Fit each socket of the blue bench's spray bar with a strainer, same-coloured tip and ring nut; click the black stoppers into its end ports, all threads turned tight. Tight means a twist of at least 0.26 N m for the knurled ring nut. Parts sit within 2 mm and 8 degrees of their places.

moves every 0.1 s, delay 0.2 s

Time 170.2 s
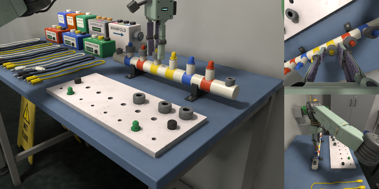C525 R510549431500600500452500588036e422508437

R500500500500442500500
R500500500500443500500
R500500500500444500500e497487497
R500500500500444500500
R500499501500443500500
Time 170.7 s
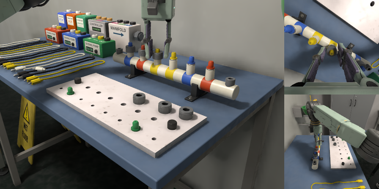C525 R510549431500600500401500516036e421505436

R500500500500443500500
R500500500500443500500
R500500499500442500500
R500500500500442500500
R500500500500444500500e499500500
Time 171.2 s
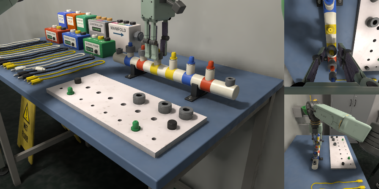C525 R510549431500600500442500418036e420498434

R500500500500443500500
R500500500500443500500e500503501
R500499500501443500500e500503501
R500500500500443500500
R500501500500443500500e500499500
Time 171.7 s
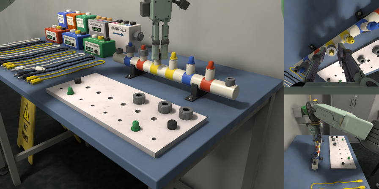C525 R510549431500600500528500404036e420497434

R500500500500443500500e500500500
R500500500500443500500
R500500500500443500500e500500500
R500499500500442500500e500503501
R500500500500443500500
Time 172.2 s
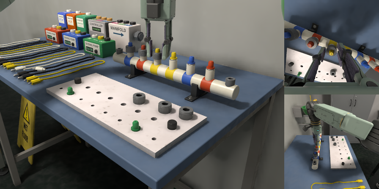C525 R510549431500600500599500483036e420496434

R500501501500443500500e501502501
R500500500500443500500e501502501
R500500500500442500500
R500500500500447500500
R500499500500465500500
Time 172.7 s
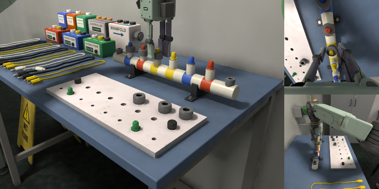C525 R510549431500600500574500567036e420497434

R500500500500486500500
hold
R500500499500500500488
hold
hold
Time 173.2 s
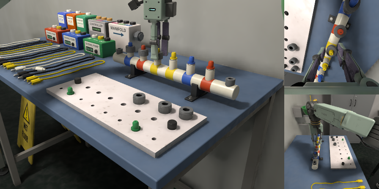C525 R510549431500600500541500591036e419494433

hold
hold
hold
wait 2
R500500500500522500500
R500500500500545500500
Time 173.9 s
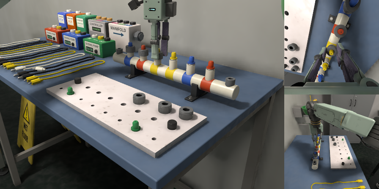C525 R510549431500600500541500591029e419494433

R500500500500557500500
R500500500500557500500
R500500500500558500500
R500500500500557500500
R500500500500557500500
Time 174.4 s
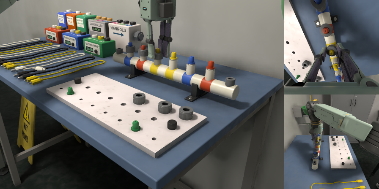C525 R510549431500600500590500543029e420498435

R500500500500557500500e503513504
R500500500500557500500
R500500500500557500500
R500500500500558500500
R500500500500558500500
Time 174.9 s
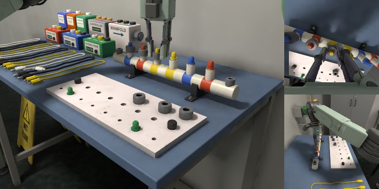C525 R509549431500600500579500439029e421505437

R500500500500558500500
R500500499500556500500
R500500499500556500500e500496499
R500500499500557500500
R500500499501558500500
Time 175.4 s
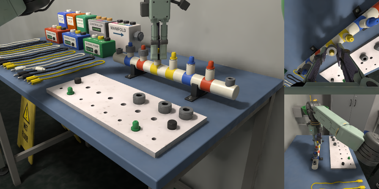C525 R510549431500600500491500400029e421508437

R500500499501557500500
R500500499500557500500e500498499
R500500499500557500500e498492498
R500500499500556500500
R499500499500558500500
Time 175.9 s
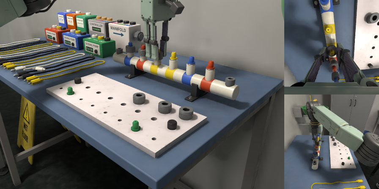C525 R510549431500600500410500456029e422507437

R499500499500557500500
R499500499500557500500e499497500
R500500499500557500500
R499500500500558500500
R499500500500558500500
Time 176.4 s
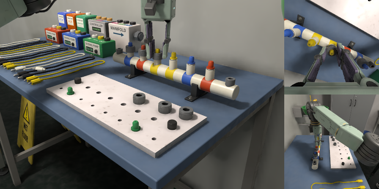C525 R510549431500600500415500552029e422507437

R499500500500554500510
R500500500500535500507
R500500500500513500500
R500500500
hold
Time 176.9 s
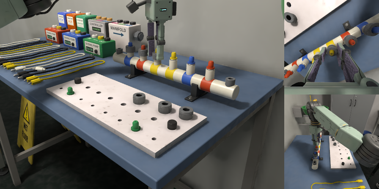C525 R510549431500600500478500597035e422510438

hold
R500500500500496500500
R500500500500478500500
R500500500500457500500
R500500500500445500500
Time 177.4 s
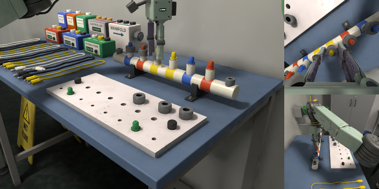C525 R510549431500600500468500595036e422510438

R500500500500443500500
R500500500500444500500
R500500500500442500500e497488497
R500500500500442500500
R500499501500443500500
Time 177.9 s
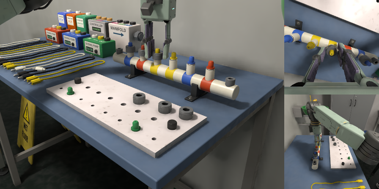C525 R510549431500600500406500535036e421507437

R500500500500443499500
R500500500500443499500
R500500500500443500500
R500500500500442500500
R500500499500443500500
